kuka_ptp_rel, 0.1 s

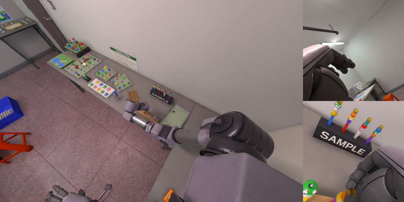R joints 20 -3 62 -37 -96 112, 474 -346 161, 1 1 -100, -34 -94 -1, 7, tips 15 36 124, 21 59 125, 5 58 125, -12 43 56, -28 40 51. L joints -26 8 136 136 31 -134, 443 258 384, 75 26 -61, -59 -16 -79, 96, tips 15 12 123, 26 -105 124, 5 -106 125, -16 -106 122, -40 -102 103. Torso joints 666. Base. Camera 197 -55 983, 28 -42 -87, -83 -55 0

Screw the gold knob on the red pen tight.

R: PTP_REL {A1 4.06, A2 1.08, A3 -5.64, A4 6.11, A5 -3.53, A6 11.05}
R: GRIP(0.0)
L: PTP_REL {A1 -0.06, A2 0.00, A3 0.03, A4 -0.02, A5 -0.01, A6 0.02}
